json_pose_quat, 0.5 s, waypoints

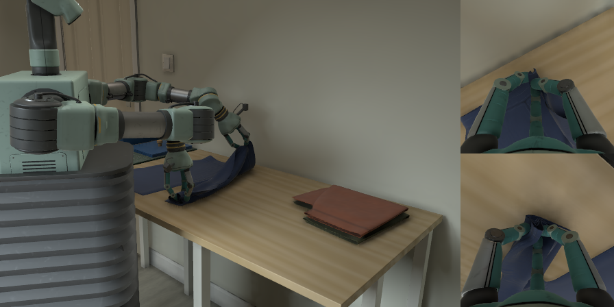R 361 184 25, 8 -11 -99, -57 81 -14, 14, tips 0 -22 147, 10 6 146, -9 6 147. L 645 461 119, 66 7 -75, 45 -83 32, 10, tips 0 -4 138, 12 -12 149, -13 -11 149. Base. Camera 245 -1090 519, 20 94 -27, 98 -21 1
{"right": {"position": [0.361, 0.184, 0.025], "rotation": [0.022, -0.302, 0.951, -0.066], "gripper": 0.014, "thumb": [0.000, -0.022, 0.147], "index": [0.010, 0.006, 0.146], "middle": [-0.009, 0.006, 0.147]}, "left": {"position": [0.645, 0.461, 0.119], "rotation": [0.071, 0.891, 0.282, 0.349], "gripper": 0.010, "thumb": [0.000, -0.004, 0.138], "index": [0.012, -0.012, 0.149], "middle": [-0.013, -0.011, 0.149]}, "base": [0.000, 0.000, 0.000]}

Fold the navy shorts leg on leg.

{"right": {"position": [0.362, 0.182, 0.034], "rotation": [0.010, -0.302, 0.952, -0.036], "thumb": [0.000, -0.021, 0.147], "index": [0.010, 0.006, 0.147], "middle": [-0.010, 0.006, 0.147]}, "left": {"position": [0.645, 0.461, 0.120], "gripper": 0.000, "thumb": [0.000, -0.007, 0.137], "index": [0.010, -0.006, 0.147], "middle": [-0.010, -0.006, 0.147]}}
